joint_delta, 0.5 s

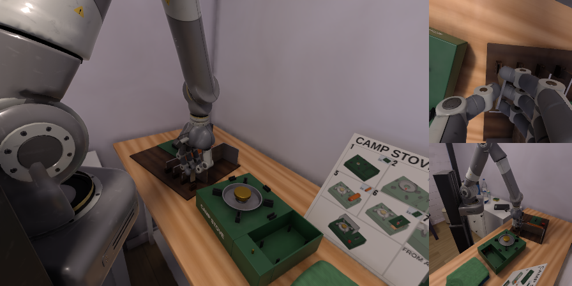R joints 30 26 4 129 0 27 -94, 444 -167 97, 7 5 -100, 58 81 8, 0, tips 0 -11 175, 30 7 177, 0 11 178, -30 6 177. Torso joints 816. Base. Camera -157 -255 508, 89 4 -46, 8 -100 5

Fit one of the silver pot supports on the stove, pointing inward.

R505479502503491523489500t500509496i500499500m500490496r500499499 B500500500
